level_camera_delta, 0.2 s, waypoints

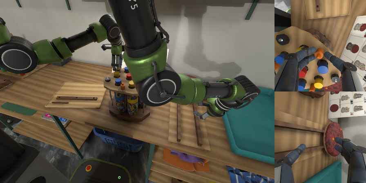R 314 467 457, -20 64 74, 7 -75 66, 77, tips 0 -48 145, 12 46 147, -12 46 147. L -106 361 642, -2 100 -9, 20 9 98, 21, tips 0 19 145, 12 -19 146, -12 -19 146. Base. Camera 604, 0 64 77, 100 0 0

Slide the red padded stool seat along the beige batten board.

R505515563500518490501t500500500i500500500m500500500 L500484499500500500503t500502500i500499500m500498500 B500500500
